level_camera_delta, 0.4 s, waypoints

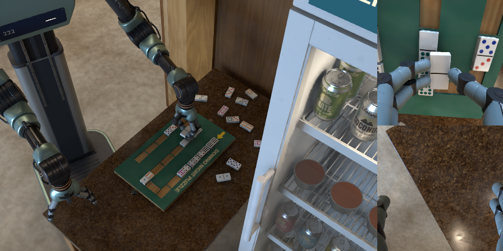R -385 1287 690, 0 100 0, 88 0 48, 126, tips 0 -75 146, 12 74 147, -12 74 147. L -12 1342 1059, 0 100 1, -79 0 61, 21, tips 0 19 145, 12 -20 146, -12 -19 146. Base. Camera 1398, 0 78 63, 100 0 0

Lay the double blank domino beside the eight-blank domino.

R500500500500500500500i500500500m500500500 L474491441500505500485t500490496i500507498m500508497 B500500500
